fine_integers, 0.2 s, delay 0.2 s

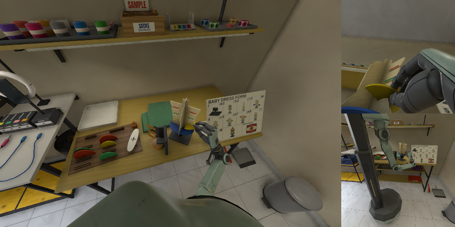R 473 293 963, -17 98 13, 10 -11 99, 0, tips 20 48 148, 31 66 150, 6 65 149, -13 52 68. Base. Head 51 46. Camera 81 63 1520, 44 54 -72, 77 -63 0
47291,29256,96297,953,-19561,-22089,0,1987,4781,14801,3060,6603,14956,622,6540,14948,-1346,5217,6765,0,0,0,8828,8017

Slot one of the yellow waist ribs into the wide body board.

47316,29141,96379,952,-19535,-22112,154,1993,4702,14797,3042,6702,14956,630,6737,14974,-1345,5225,6767,4,0,-1,8823,8017
